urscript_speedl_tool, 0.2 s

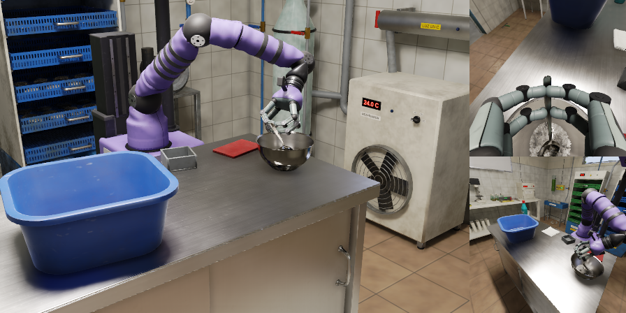R 113 482 1505, -38 67 -65, -86 1 51, 0, tips 18 -8 128, 18 5 127, -18 10 131, -18 -9 130. Camera 619, 0 35 94, 100 1 0

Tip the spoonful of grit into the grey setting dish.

speedl(in_tool([0.028, 0.000, -0.081, 0.05, 0.69, -0.04]), a=5)
rq_move(255)
set_thumb([0.000, 0.000, 0.000])
set_index([0.000, 0.000, 0.000])
set_middle([0.000, 0.000, 0.000])
set_ring([0.000, 0.000, 0.000])
